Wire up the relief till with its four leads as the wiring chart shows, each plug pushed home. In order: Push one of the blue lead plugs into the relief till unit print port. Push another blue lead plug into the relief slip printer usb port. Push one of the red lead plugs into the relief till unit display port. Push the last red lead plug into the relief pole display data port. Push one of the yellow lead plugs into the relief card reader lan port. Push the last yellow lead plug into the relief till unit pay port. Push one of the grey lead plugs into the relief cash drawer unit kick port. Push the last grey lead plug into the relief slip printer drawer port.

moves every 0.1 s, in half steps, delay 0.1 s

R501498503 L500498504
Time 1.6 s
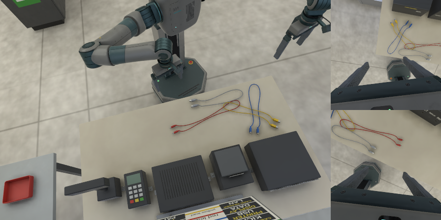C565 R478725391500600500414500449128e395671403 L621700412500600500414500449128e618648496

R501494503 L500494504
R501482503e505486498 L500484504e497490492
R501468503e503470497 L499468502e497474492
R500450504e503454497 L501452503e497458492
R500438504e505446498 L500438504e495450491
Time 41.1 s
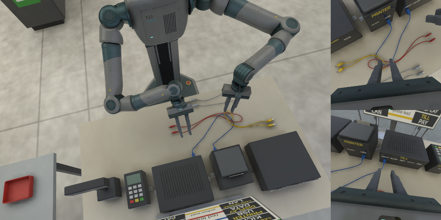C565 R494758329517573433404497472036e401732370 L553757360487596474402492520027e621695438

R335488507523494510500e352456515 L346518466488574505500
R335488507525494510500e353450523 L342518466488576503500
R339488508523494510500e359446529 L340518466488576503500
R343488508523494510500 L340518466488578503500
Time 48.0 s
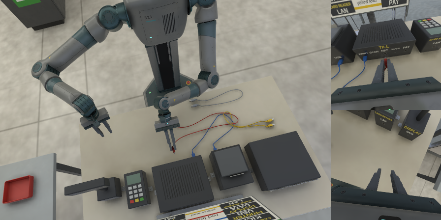C565 R390751333504598480411495455036e322694401 L479770312517564425402500478011e534750412

hold
hold
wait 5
L493502493
L481508484
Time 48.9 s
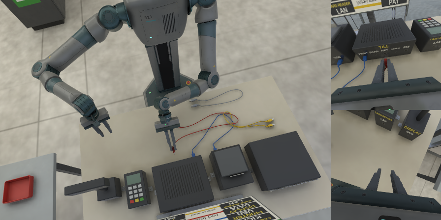C565 R390751333504598480411495455036e322694401 L479771312517564425402500478011e534750412

L468516471
L461522464
L457522460498500500500
L459520460
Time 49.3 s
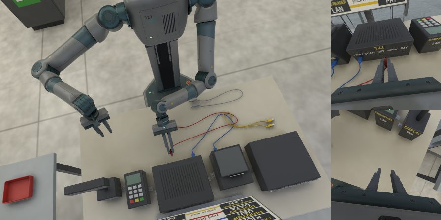C565 R390751333504598480411495455036e322694401 L475773308517564425402500478011e529749410

L473514467
L486508477
L497502488e491486487
L501498494
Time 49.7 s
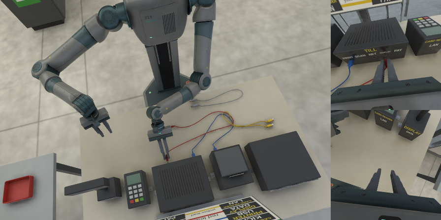C565 R389751333504598480411495455036e322694401 L469777302517563425402500478011e522746408

hold
hold
hold
hold
hold
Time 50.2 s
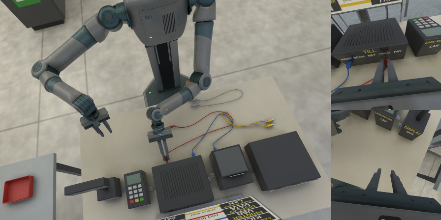C565 R390751333504598480411495455036e322693401 L469777300517563425402500478011e522745407

L502498500
L502500496
L503500490
L503500486
L504498482
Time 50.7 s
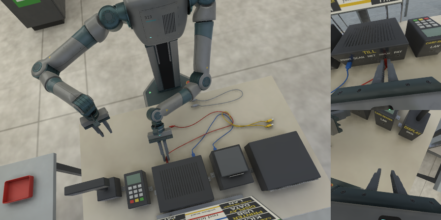C565 R390751333504598480411495455036e322693401 L469777299517563425402500478011e522745407

L506498482
L505498484
L505498486
hold
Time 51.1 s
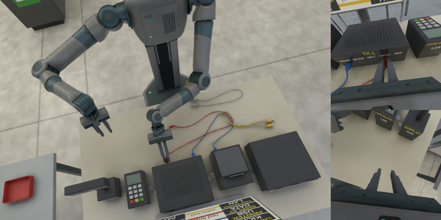C565 R390751334504598480411494455036e323694401 L470777298517564425403500478011e521744406

hold
hold
L503498494498500500500
hold
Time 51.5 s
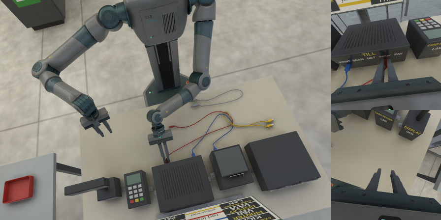C565 R390751333504598480411495455036e323694401 L470777297517564425402500478011e520743405

L503496492
L505496488
L505496486
hold
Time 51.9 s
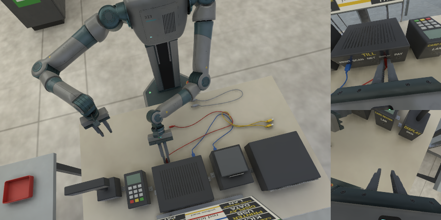C565 R390751333504598480411495455036e323694401 L470777297517565426403500477011e520743405

hold
hold
L505496484
L505494484
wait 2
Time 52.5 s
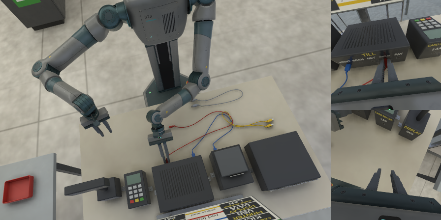C565 R390751333504598480411495455036e323694401 L470777297517565426403500477011e520743405

L505496484
L505500484
hold
L505500484
hold
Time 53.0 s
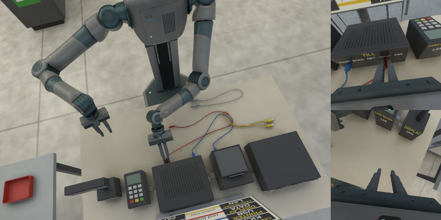C565 R390751334504598480411494455036e323694401 L470777297517565426403500477011e520743405

hold
L503500490
L502498496
L502498502
L499498508
hold
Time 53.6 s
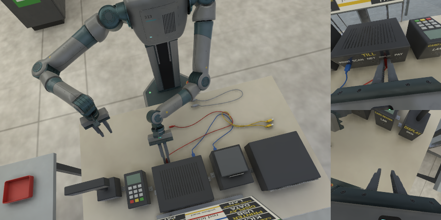C565 R390751333504598480411495455036e323694401 L470777297517564426403500477011e520743405

hold
hold
R516502503497502492500
R532510501494504481500 L500498504
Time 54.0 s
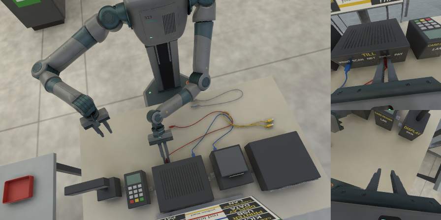C565 R390751333504598480411495455036e322693401 L470777297517563425403500478011e520744406

R560522497487510465500
R583530493480514450500 L500498504500500500519
R597528491475518438500e471506552
R601518489472520429500e471504556 L502496504
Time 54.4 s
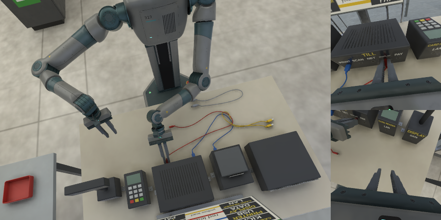C565 R398755332519595474409507460036e320695405 L470777297517563425403500478022e520744406

R595502488471522425500e471498556 L501490510
R585488488471522425500 L500482520
R569474490470520427500 L495468536
R555468493472518431500 L491452551e510504503
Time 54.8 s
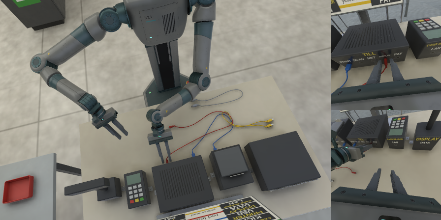C565 R414757330550575456413538467036e316695414 L470776298517563425403500478030e521744406

R538468499479514444500 L488434563502502500500
R526474502485508461500 L488424571504506498496
R514484503490504477500 L491434574511518493500
L495452574519532488500
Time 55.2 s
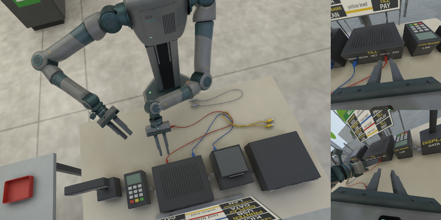C565 R421752329566548443428562468036e314698420 L467767308516564425402500479026e523746407

L501478574532552481500
L507496575540568476500e572472478
L511508575545576472500e575462473
L513510575545578472500
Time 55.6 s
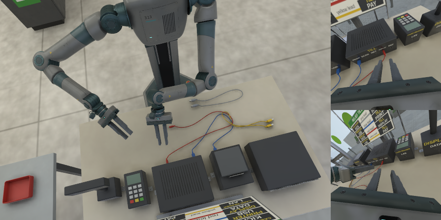C565 R422751328568544441431564467036e314700422 L467762320504574433401511506026e532744406

L513512575547578472500
L513510575547576474500
L515510576547576474500
L517510576547576474500e528436458
